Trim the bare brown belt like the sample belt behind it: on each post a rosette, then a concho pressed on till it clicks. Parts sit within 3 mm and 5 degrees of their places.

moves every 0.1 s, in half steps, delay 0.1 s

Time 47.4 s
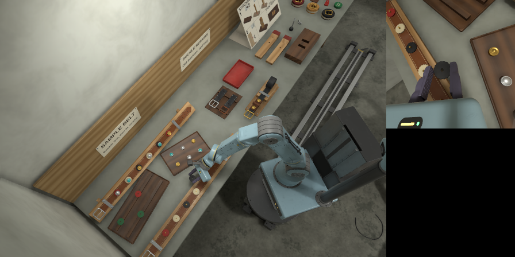C563 R478843352431564466456500590034e562744369

R534526500
R514520499
R502512500
hold
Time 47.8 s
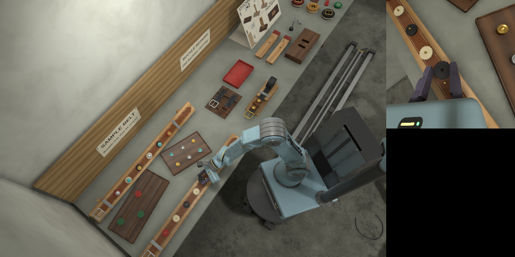C563 R487848353431564467457500590034e563743366

hold
hold
hold
R510500503
R520502507
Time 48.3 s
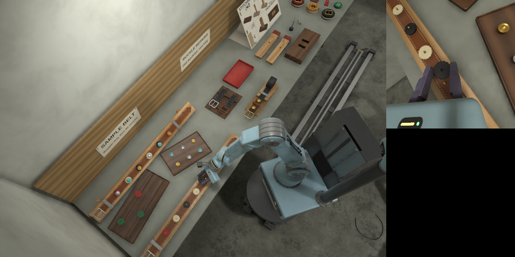C563 R488849353431564467457500590034e562743366

R527502510
R523504511
R516506507
R508506501
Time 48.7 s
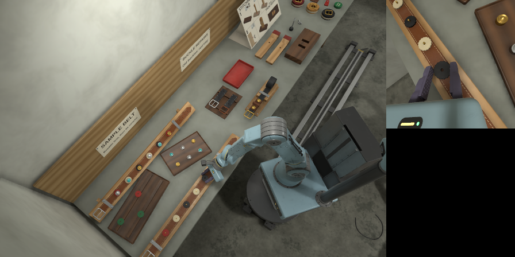C563 R493849355431564467457500590034e564742367

R502508500
R500510500
R500512500
R500512500
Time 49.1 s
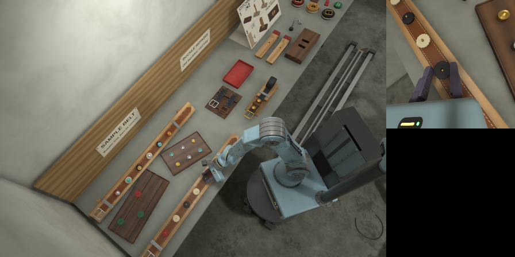C563 R493851355431564467457500590034e563743367

hold
hold
hold
R500500500500500500511
hold
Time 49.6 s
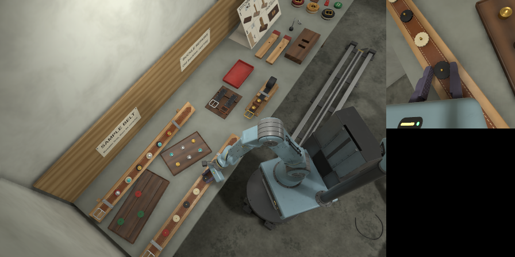C563 R493852355431564467457500590034e561744367

hold
hold
hold
hold
R498486502
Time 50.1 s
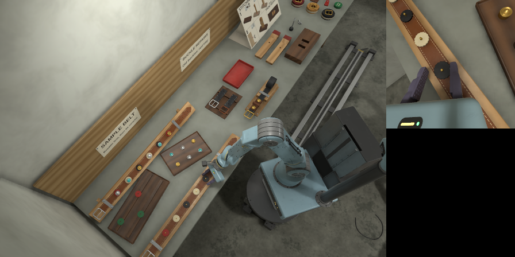C563 R493852355431564467457500590045e561744367

R494470502
R474456500
R447454493
R421468487500498500500
